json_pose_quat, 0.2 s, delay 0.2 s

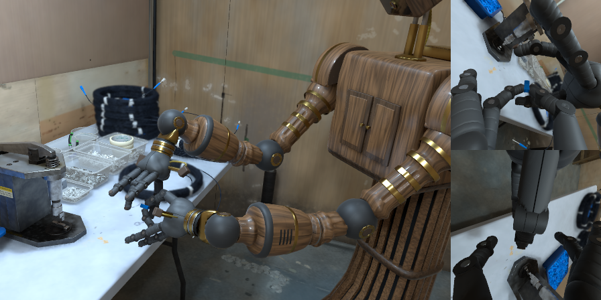R 757 -96 875, 46 40 -80, 62 50 61, 99, tips 0 -59 145, 23 103 129, 0 57 146, -23 102 129. L 742 -86 877, 46 -87 -17, -46 -40 79, 3, tips 0 13 144, 23 -86 142, 0 -8 146, -23 -86 142. Camera 963 753 1381, -42 -83 -36, -90 42 7
{"right": {"position": [0.757, -0.096, 0.875], "rotation": [0.129, 0.404, 0.857, 0.293], "gripper": 0.099, "thumb": [0.000, -0.059, 0.145], "index": [0.023, 0.103, 0.129], "middle": [0.000, 0.057, 0.146], "ring": [-0.023, 0.102, 0.129]}, "left": {"position": [0.742, -0.086, 0.877], "rotation": [0.546, 0.763, -0.057, 0.342], "gripper": 0.003, "thumb": [0.000, 0.013, 0.144], "index": [0.023, -0.086, 0.142], "middle": [0.000, -0.008, 0.146], "ring": [-0.023, -0.086, 0.142]}}

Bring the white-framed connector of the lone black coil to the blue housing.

{"right": {"position": [0.763, -0.101, 0.874], "gripper": 0.100, "thumb": [0.000, -0.060, 0.145], "index": [0.023, 0.102, 0.129], "middle": [0.000, 0.058, 0.146], "ring": [-0.023, 0.102, 0.130]}, "left": {"position": [0.744, -0.086, 0.877], "rotation": [0.546, 0.763, -0.057, 0.343], "gripper": 0.000, "thumb": [0.000, 0.001, 0.138], "index": [0.023, -0.087, 0.141], "middle": [0.000, 0.012, 0.135], "ring": [-0.023, -0.087, 0.141]}}
